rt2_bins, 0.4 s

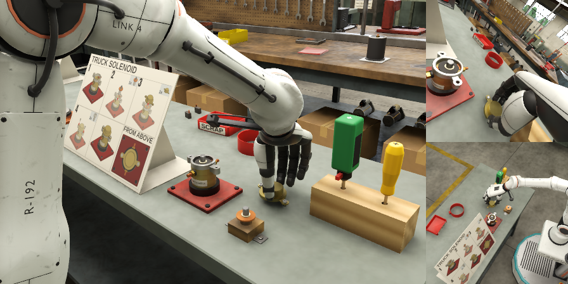R 634 -27 40, 4 1 -100, 96 27 4, 39, tips 21 37 176, 30 97 178, 6 97 178, -18 92 173, -39 94 155. Base. Camera -64 -349 499, 75 51 -42, 55 -84 -4

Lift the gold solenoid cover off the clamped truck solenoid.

0 127 128 117 128 128 128 211 128 128 128 128 128 128 128 128 128 128 128 128 128 128 128 128 128 128
